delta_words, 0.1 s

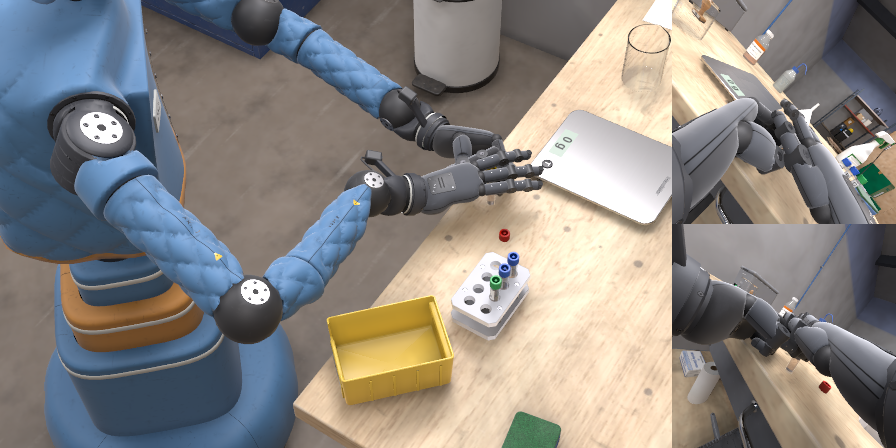R 139 1408 1154, 52 83 18, 83 -55 10, 29, tips 58 103 74, 34 146 91, 6 151 104, -22 144 97. L 148 1367 1150, 19 9 -98, -98 0 -19, 6, tips 16 -35 123, 24 -57 124, 6 -58 124, -13 -41 58. Camera 1409, -6 78 62, 100 7 0

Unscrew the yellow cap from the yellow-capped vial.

R left 1 down 30 near 10 tipnear 3 ccw 14 tipleft 2 close 15i499494509m500498502r500500500 L right 2 down 1 away 1 tipaway 0 close 6t504470486i499516493m500515492r500500499
